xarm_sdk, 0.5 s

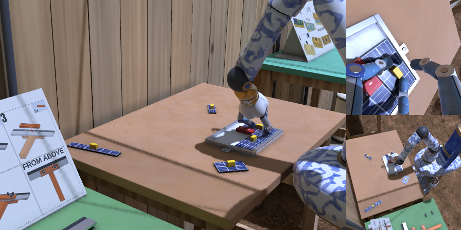R 432 -122 37, 3 -68 -73, -86 -39 33, 36, tips 0 -29 146, 20 11 146, -23 13 147. Camera -203 1168 592, 57 -74 -36, -79 -62 2
arm.set_servo_cartesian([432.4, -121.6, 37.2, 155.7, -36.6, -50.4])
arm.set_gripper_position(213)
arm.move_thumb(0.0, -28.8, 146.0)
arm.move_index(19.5, 10.8, 145.9)
arm.move_middle(-22.6, 13.4, 146.5)

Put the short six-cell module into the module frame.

arm.set_servo_cartesian([429.6, -110.8, 65.9, 155.7, -36.6, -49.9])
arm.set_gripper_position(246)
arm.move_thumb(0.0, -29.1, 146.3)
arm.move_index(24.7, 14.9, 147.1)
arm.move_middle(-25.0, 14.6, 146.6)
